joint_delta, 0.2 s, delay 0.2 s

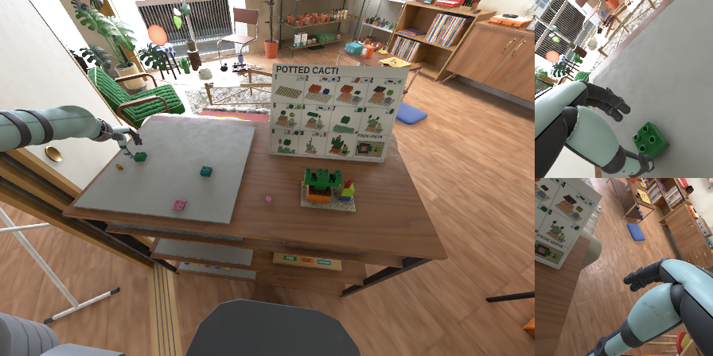R joints 112 97 -66 107 -132 124 -164, 448 -367 378, -8 3 -100, 90 -42 -8, 81, tips 13 -10 103, 18 89 104, 3 90 105. L joints 90 83 -112 68 120 -30 15, 585 550 59, 0 0 -100, -98 -18 0, 54, tips 12 -6 104, 20 -72 105, 5 -72 105. Torso joints 230. Base. Head 7 43. Camera 148 11 499, 62 9 -78, 12 -99 -2

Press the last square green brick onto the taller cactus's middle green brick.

Rt500500500 L477486499493490526505490t500495500i500505500m500505500 B500500500 E500500
